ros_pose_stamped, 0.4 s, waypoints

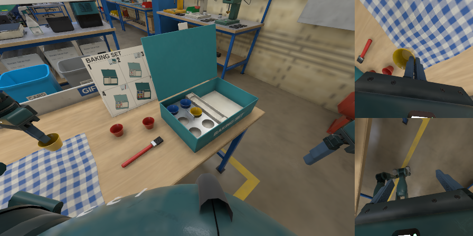R 321 -329 204, 1 0 -100, 0 -100 0, 110. L 272 510 135, -1 -20 -98, 7 98 -20, 4. Base. Head 12 46. Camera 108 16 504, 68 14 -72, 20 -98 0
right_pose: {position: {x: 0.3208, y: -0.3295, z: 0.2039}, orientation: {x: -1.000, y: 0.001, z: -0.006, w: 0.001}}
right_gripper: {position: 0.1100}
left_pose: {position: {x: 0.2725, y: 0.5099, z: 0.1355}, orientation: {x: -0.038, y: -0.994, z: 0.102, w: 0.000}}
left_gripper: {position: 0.0039}
base: {forward: 0.0000, left: 0.0000, turn_left: 0.000}
head: {pan: 0.201, tilt: 0.800}

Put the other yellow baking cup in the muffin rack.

left_pose: {position: {x: 0.3490, y: 0.3791, z: 0.1532}, orientation: {x: -0.139, y: -0.984, z: 0.114, w: 0.004}}
base: {forward: -0.0001, left: 0.0001, turn_left: 0.000}
